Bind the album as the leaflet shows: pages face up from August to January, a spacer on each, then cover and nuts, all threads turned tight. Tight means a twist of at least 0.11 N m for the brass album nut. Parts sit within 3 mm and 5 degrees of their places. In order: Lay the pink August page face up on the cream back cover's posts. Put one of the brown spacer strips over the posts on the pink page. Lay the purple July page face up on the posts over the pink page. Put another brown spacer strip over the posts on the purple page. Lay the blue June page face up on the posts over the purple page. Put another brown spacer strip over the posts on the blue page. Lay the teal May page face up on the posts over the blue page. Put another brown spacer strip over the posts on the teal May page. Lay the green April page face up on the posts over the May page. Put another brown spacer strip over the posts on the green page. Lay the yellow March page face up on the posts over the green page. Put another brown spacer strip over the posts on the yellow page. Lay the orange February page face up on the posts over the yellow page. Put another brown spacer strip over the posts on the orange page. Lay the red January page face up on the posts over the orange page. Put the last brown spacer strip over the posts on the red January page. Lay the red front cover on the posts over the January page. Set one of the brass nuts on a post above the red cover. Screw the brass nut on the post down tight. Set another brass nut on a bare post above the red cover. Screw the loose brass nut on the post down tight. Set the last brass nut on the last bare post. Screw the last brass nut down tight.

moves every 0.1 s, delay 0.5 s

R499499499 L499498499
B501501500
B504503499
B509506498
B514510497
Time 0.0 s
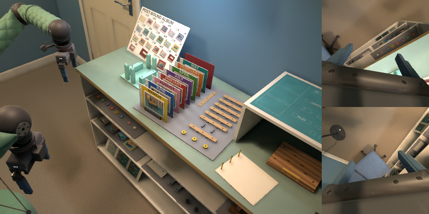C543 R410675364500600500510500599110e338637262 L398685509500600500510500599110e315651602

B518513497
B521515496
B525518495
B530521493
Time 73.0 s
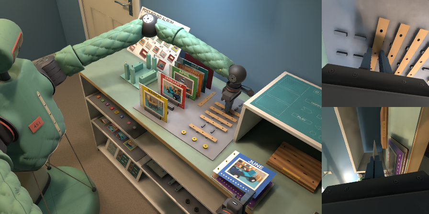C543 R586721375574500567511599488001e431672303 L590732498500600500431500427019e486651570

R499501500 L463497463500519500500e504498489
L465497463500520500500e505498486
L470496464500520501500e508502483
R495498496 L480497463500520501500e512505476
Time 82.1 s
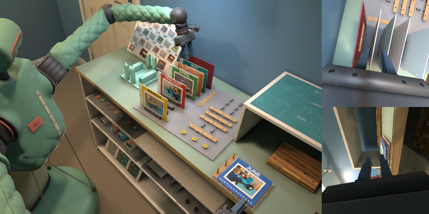C543 R578726368574500567511599488022e425674298 L543690554531590470431500428031e424667641

L505517493
L507522491
L507520492
L504513494
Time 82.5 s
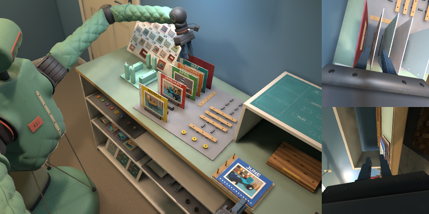C543 R578727368574500567511599488022e425674298 L543691555531591471432501427031e423668642

L501506497
L499500499
hold
L499498499500500500469
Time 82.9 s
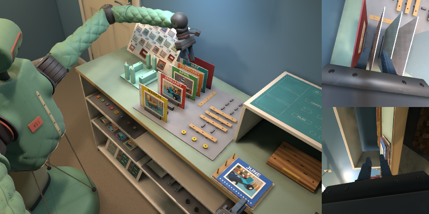C543 R578726368574500567511599488022e425675298 L545698553531591471432501427031e425668641

hold
hold
hold
hold
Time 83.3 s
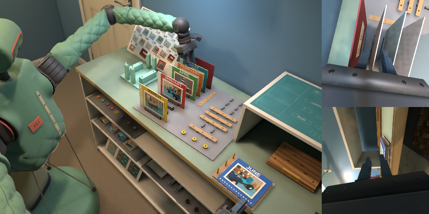C543 R578726368574500567511599488022e425674298 L547702552531591471432501427031e426668640

hold
L499492499
L499483499
L499468499e507486494
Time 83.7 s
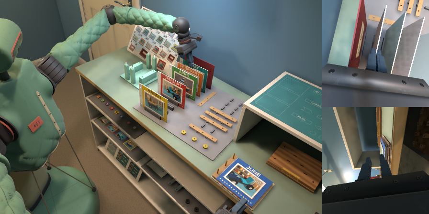C543 R578727368574500567511599488022e425675298 L547702552531591471432500427001e426668640

L498456499e509482492
L498447499e510481491
L499444499e512479489
L499442499e512477488
L500444496e513474486
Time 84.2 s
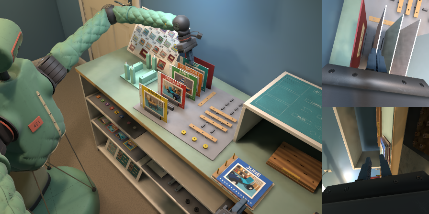C543 R578727368574500567511599488022e425674298 L547698552531591471432500427001e427667640

L503456481496500503500
L508470464492500506500
L513486451490500508500
R499499500501500500509 L515496445489500508500e535482471
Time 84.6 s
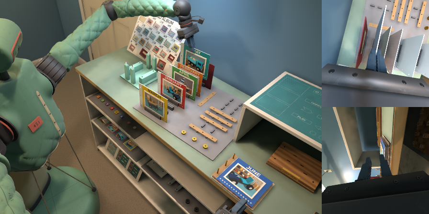C543 R578727368574500567511599488022e425674298 L547676552531591471432500427001e428660638

R498495504502500499500 L515500443488500508500e535486470
R496489509503499497500 L513500445488499508500e535490470
R494480517506497495500 L513501444488499509500e536494469
R493472526510496494500 L514502445488499509500e536496468
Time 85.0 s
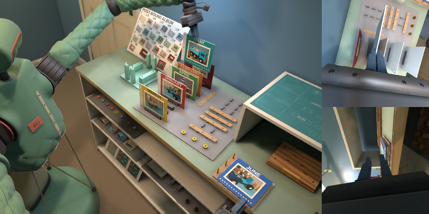C543 R578726368574500567511599488022e425674298 L549660542526590465432491427001e434651631

R492467533512496493500 L514503444488500508500e537499466
R491464535513495491500 L514502445488500508500e536502466
R490460537514494490500 L514501443488499508500e537505464
R490461537515495490500 L515501444488499508500e536507463
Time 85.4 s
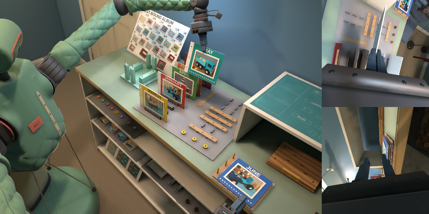C543 R577724371573496568513599491031e425676298 L555661519515586451435471430001e446645620

R490461537515495490500 L515501444488499509500e536509461
R490462535514495491500 L514501445488500509500e535511460
R491465533513495491500 L514501445488500508500e534515460
R491468529512495492500 L514501445488499508500e534517458
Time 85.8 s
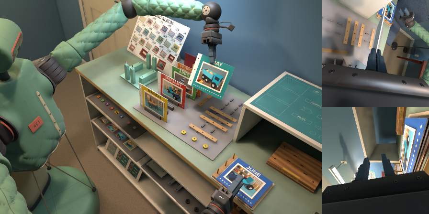C543 R575710385567476570524597509031e427680298 L561663495504578437440451436001e459643608

R493476521509497494500 L514500447488499508500e532517458
R495485512505498496500 L512500452489499507500
R496492505 L509500464492499505500
L505499477495499503500
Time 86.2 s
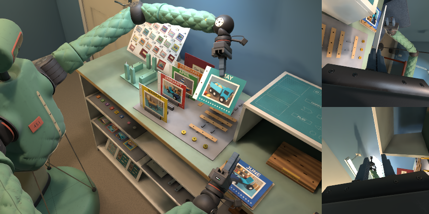C543 R572695400557454568535589530031e432686302 L568664472494566425449434446001e471645594

L501498490
L499498497499500501500
R499498500
hold
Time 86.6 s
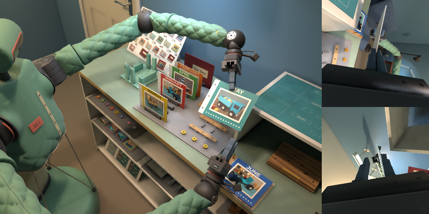C543 R570687408550443565540582541031e436689307 L573665451488553416458421456001e482650580

hold
hold
R502496504501500500500
R505492508
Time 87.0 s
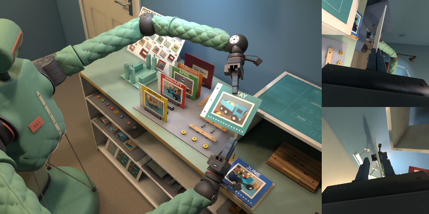C543 R570687408550443565541582541031e436689307 L574665447487550414460418459001e484652576

R509488514
R511485515e517495520 Le506506491
R510486514
R506488510
R502495505500500501500
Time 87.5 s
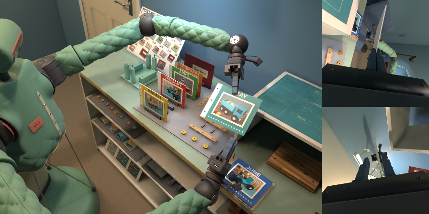C543 R570686409550443565540582541031e437689307 L574665447487550414460418459001e484653576

R500497501
hold
R499498499500500500469
hold
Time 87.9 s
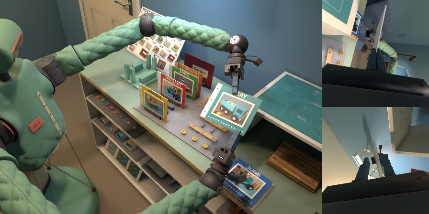C543 R575681415550442565541581541031e442686313 L575665447487550414460418459001e484653576

R498498500
hold
hold
hold
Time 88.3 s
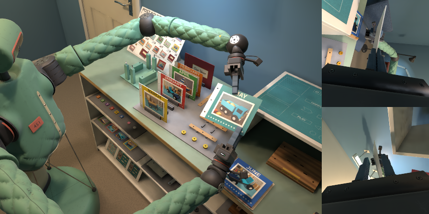C543 R576680416551443565540582541031e443686314 L574665447487550414460418459001e484653576

hold
hold
R498498499
hold
hold
